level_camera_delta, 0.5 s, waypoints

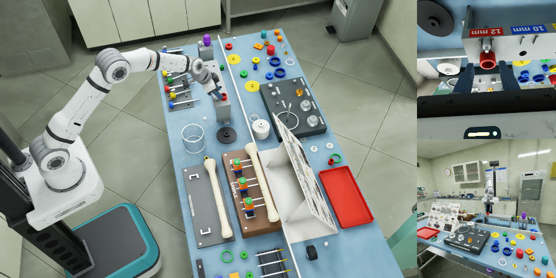R -19 1301 1146, 46 89 9, -22 1 97, 41. Base. Camera 1466, -4 82 56, 100 5 0

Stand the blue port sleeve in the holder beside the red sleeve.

R358487428451453504500
